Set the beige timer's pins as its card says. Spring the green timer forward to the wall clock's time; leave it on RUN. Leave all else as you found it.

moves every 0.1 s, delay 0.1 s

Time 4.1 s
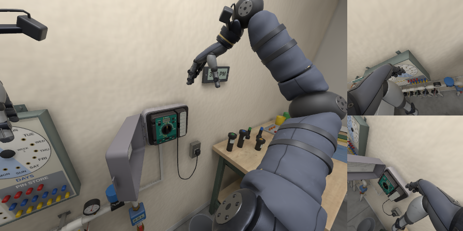C524 R526516365500600500423500564096t515488623i521606624m504606625r487607622l472604602e589526321 L414529303500600500577500436096t515512623i521394624m504394625r487393622l472396602e405509216 E450523

hold
E509502
E533507
E566513
E598519
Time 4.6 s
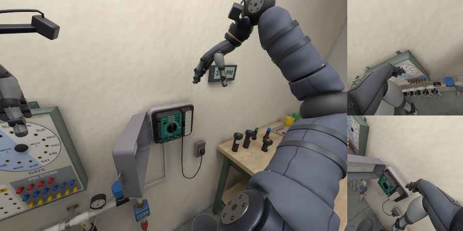C525 R542515361500600500431500572096t515488623i521606624m504606625r487607622l472604602e600525310 L424528312500600500569500428096t515512623i521394624m504394625r487393622l472396602e404508228 E457525

E622524
E633527
E630526
E612522
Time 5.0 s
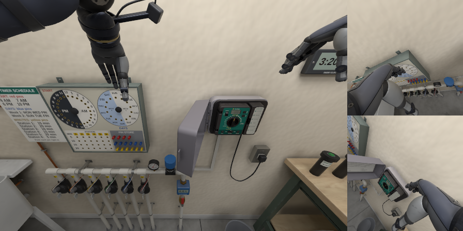C530 R599513327500600500471500596096t515488623i521606624m504606625r487607622l472604602e626523256 L471526338500600500529500404096t515512623i521394624m504394625r487393622l472396602e415506272 E484530

E581516
hold
hold
hold
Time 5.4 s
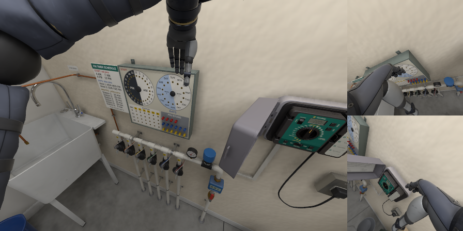C534 R627511288500600500506500600096t515488623i521606624m504606625r487607622l472604602e629522212 L510525342500600500494500400096t515512623i521394624m504394625r487393622l472396602e435504298 E504534

hold
hold
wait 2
R500498500 L500498500
R500493500e500493500 L500493500e500493500
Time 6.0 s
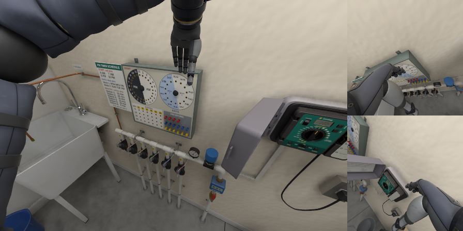C534 R627511287500600500506500600096t515488623i521606624m504606625r487607622l472604602e628522211 L511525342500600500494500400096t515512623i521394624m504394625r487393622l472396602e436504299 E504534

R500485500e501485500 L500485500e499485500
R499478499e500479500 L499478499e500479500
R499474499e498475500 L499474499e501478499
R499475500e498476500 L499476500e501478499
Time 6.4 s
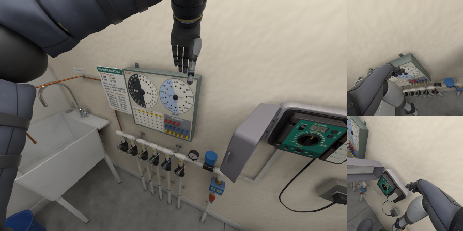C534 R627510287500600500506500600096t515488623i521606624m504606625r487607622l472604602e628520211 L511523342500600500494500400096t515512623i521394624m504394625r487393622l472396602e436504299 E504534

R500478500e499478500 L500479500e500479500
R500480500e500480500 L500480500e500479500
R500482500e501482500 L500482500e499480500
R500488500e503488500 L500488500e498484502
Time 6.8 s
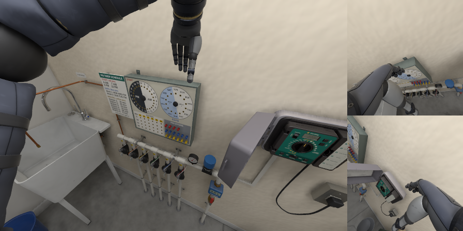C534 R627510287500600500506500600096t515488623i521606624m504606625r487607622l472604602e628520211 L511523342500600500494500400096t515512623i521394624m504394625r487393622l472396602e436504298 E504534

hold
hold
hold
L500499500
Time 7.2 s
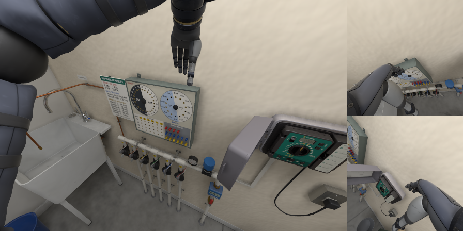C534 R627511287500600500506500600096t515488623i521606624m504606625r487607622l472604602e629522211 L511525342500600500494500400096t515512623i521394624m504394625r487393622l472396602e435505299 E504534

hold
B500500497
B500500487
B500500470
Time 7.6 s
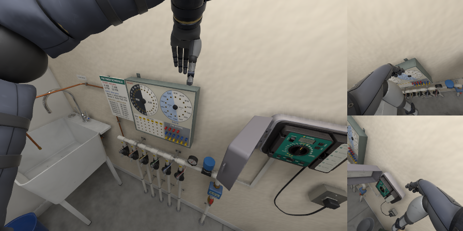C534 R627511287500600500506500600096t515488623i521606624m504606625r487607622l472604602e629522211 L511525342500600500494500400096t515512623i521394624m504394625r487393622l472396602e436505299 E504534

R501500499 B500500453
R503501497 L504499498 B500500441
L504499498 B500500435
B500500434
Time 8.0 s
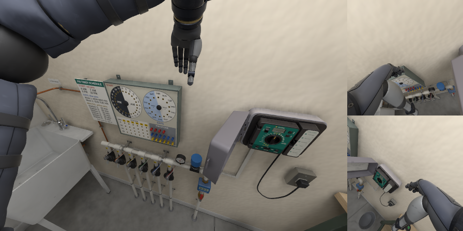C534 R627511287500600500506500600096t515488623i521606624m504606625r487607622l472604602e629522214 L512525342500600500494500400096t515512623i521394624m504394625r487393622l472396602e434504297 E504534

R499499499 B500500438
B500500447
B500500460
R498499502 B500500476
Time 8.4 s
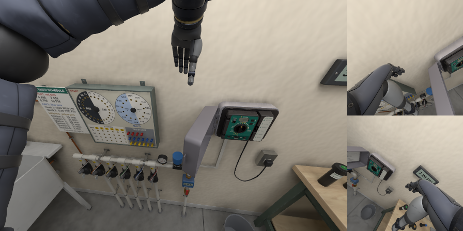C534 R627511287500600500506500600096t515488623i521606624m504606625r487607622l472604602e628522211 L511524342500600500494500400096t515512623i521394624m504394625r487393622l472396602e436504299 E504534

L498500501
R498500502 L497500501
hold
hold
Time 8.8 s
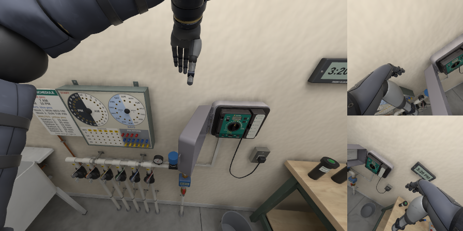C534 R627511287500600500506500600096t515488623i521606624m504606625r487607622l472604602e629522211 L511524342500600500494500400096t515512623i521394624m504394625r487393622l472396602e436504299 E504534

hold
hold
hold
hold
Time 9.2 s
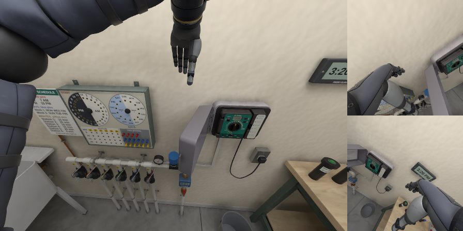C534 R627511287500600500506500600096t515488623i521606624m504606625r487607622l472604602e628522211 L511524342500600500494500400096t515512623i521394624m504394625r487393622l472396602e435505299 E504534

hold
E501500
E514499
E542496
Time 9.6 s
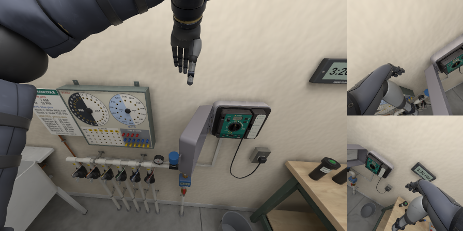C534 R627511287500600500507500600096t515488623i521606624m504606625r487607622l472604602e629522210 L511524342500600500493500400096t515512623i521394624m504394625r487393622l472396602e436505299 E504534

E575492
E599490
E606489
E593490
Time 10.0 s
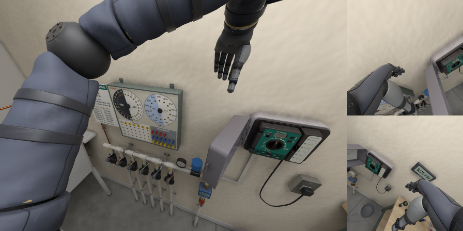C533 R639512244500600500537500593096t515488623i521606624m504606625r487607622l472604602e617523171 L546525332500600500463500407096t515512623i521394624m504394625r487393622l472396602e461505315 E522532

E563493
hold
hold
hold
